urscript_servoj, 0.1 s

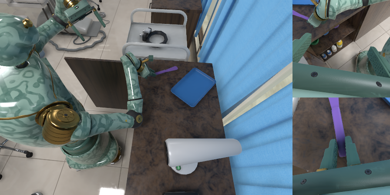R joints 59 17 -47 104 60 -135 -69, 600 -146 956, 63 -21 -75, -31 -95 1, 17. L joints 86 36 -31 120 -110 110 -45, 400 77 1212, 10 -74 -66, -99 1 -17, 110. Torso joints 284. Camera 199 -563 1653, 32 39 -86, 77 -64 0
servoj([1.0270, 0.3029, -0.8211, 1.8150, 1.0548, -2.3527, -1.2004]) # right
rq_move(216) # right
servoj([1.5092, 0.6262, -0.5484, 2.0914, -1.9184, 1.9185, -0.7919]) # left
rq_move(0) # left
set_torso([0.284])

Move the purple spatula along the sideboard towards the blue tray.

servoj([0.9944, 0.3267, -0.8730, 1.8107, 0.9763, -2.2522, -1.2185]) # right
rq_move(254) # right
